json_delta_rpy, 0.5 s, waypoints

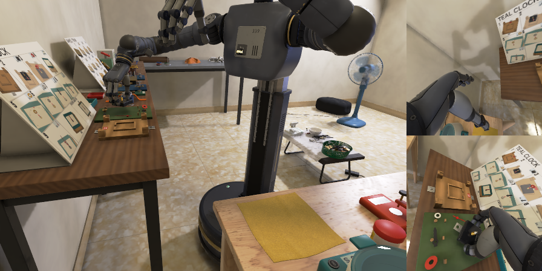R 520 -293 920, 0 0 -100, 92 40 0, 51, tips 15 11 124, 23 77 125, 6 77 125, -10 40 59, -21 39 53. L 591 156 1153, 0 0 -100, -100 0 0, 96, tips 15 12 123, 21 -106 124, 4 -106 125, -13 -107 122, -28 -104 102. Base. Camera 946 544 1166, -67 -63 -40, -69 72 2

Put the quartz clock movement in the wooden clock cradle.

{"right": {"position": {"x": -0.4, "y": 0.2, "z": 2.7}, "rotation": {"roll": 0.0, "pitch": -0.1, "yaw": -0.3}, "grip": 0.38, "thumb": {"thumb_x": 1.9, "thumb_y": 24.2, "thumb_z": -3.9}, "index": {"index_x": -1.0, "index_y": -11.8, "index_z": -1.8}, "middle": {"middle_x": -0.2, "middle_y": -10.8, "middle_z": -3.0}, "ring": {"ring_x": -0.9, "ring_y": 2.3, "ring_z": -3.0}, "little": {"little_x": -0.6, "little_y": 2.7, "little_z": -3.1}}, "left": {"position": {"x": 0.1, "y": 0.1, "z": 0.1}}, "base": {"forward": 0.3, "left": 0.0, "turn_left": 0.0}}
